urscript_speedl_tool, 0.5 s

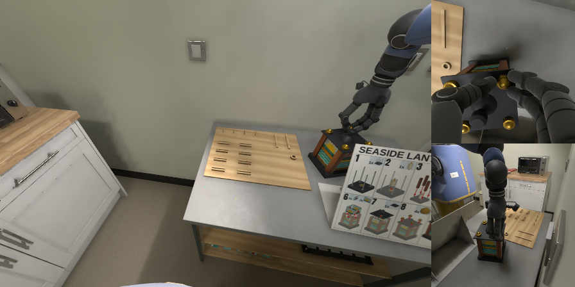R 566 423 567, 0 100 0, 100 0 -4, 17, tips 0 -22 176, 15 17 178, -15 18 178. Base. Camera 611, 0 68 74, 100 1 0

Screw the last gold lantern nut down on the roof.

speedl(in_tool([0.002, 0.001, 0.000, 0.00, 0.00, 0.75]), a=5)
rq_move(248)
set_thumb([0.000, 0.013, -0.003])
set_index([0.000, -0.007, -0.004])
set_middle([0.000, -0.013, -0.003])
set_base([0.000, 0.000, 0.000])
